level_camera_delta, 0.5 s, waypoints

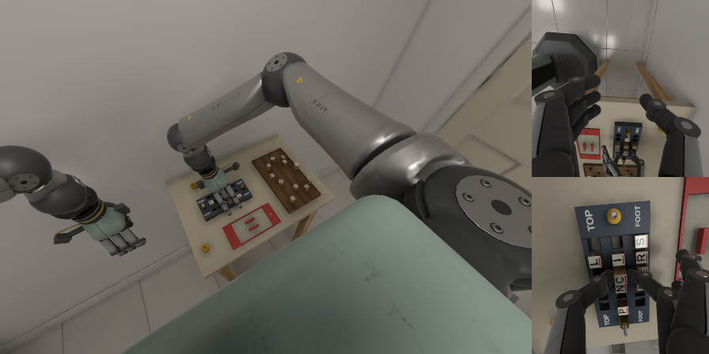R -154 659 370, 17 98 2, 51 -7 -86, 10, tips 0 -15 144, 23 77 145, 0 13 146, -23 79 145. L -387 556 180, 0 100 0, -52 0 86, 52, tips 0 35 145, 23 -34 147, 0 -34 147, -23 -34 147. Base. Head -31 56. Camera 1505, 0 83 56, 100 0 0

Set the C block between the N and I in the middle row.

R501502500500500500502t500499500i500500500m500501500r500500500 L500500500500500500499t500499500i500500500m500500500r500500500 B500500500
